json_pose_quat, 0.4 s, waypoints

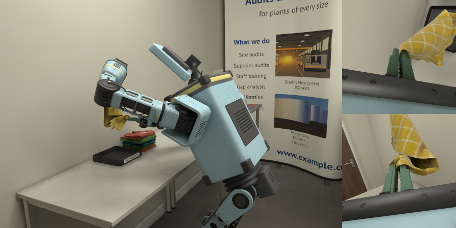R 546 3 264, 47 85 25, 87 -48 0, 7. L 617 105 424, 68 -21 -70, -71 0 -70, 4. Base. Camera -530 1349 616, 50 -85 -19, -87 -50 -4
{"right": {"position": [0.546, 0.003, 0.264], "rotation": [0.402, -0.528, -0.311, -0.681], "gripper": 0.007}, "left": {"position": [0.617, 0.105, 0.424], "rotation": [0.197, -0.622, 0.680, -0.334], "gripper": 0.004}, "base": [0.000, 0.000, 0.000]}

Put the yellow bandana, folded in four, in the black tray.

{"right": {"position": [0.546, 0.001, 0.263], "rotation": [0.399, -0.529, -0.312, -0.681], "gripper": 0.005}, "left": {"gripper": 0.006}}
